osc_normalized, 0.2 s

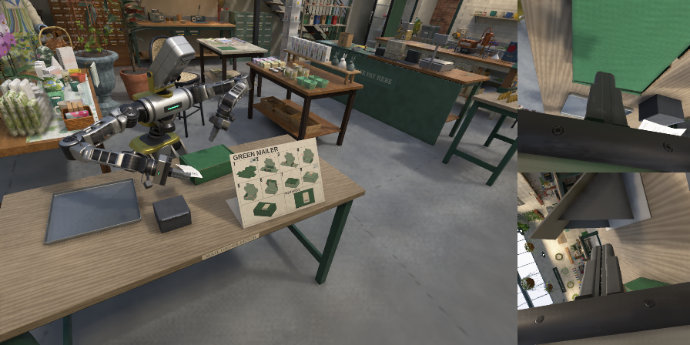R 540 -306 165, 69 65 -33, -24 -23 -94, 0. L 384 -4 161, -15 -48 -87, 95 -30 0, 0. Base. Camera 1245 -890 806, -44 70 -56, 82 57 7

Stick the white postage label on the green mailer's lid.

[-0.109, 0.260, -0.010, -0.016, 0.025, 0.034, 1.00, -0.026, -0.029, 0.016, 0.001, 0.000, 0.015, 1.00, 0.000, 0.000, 0.000]
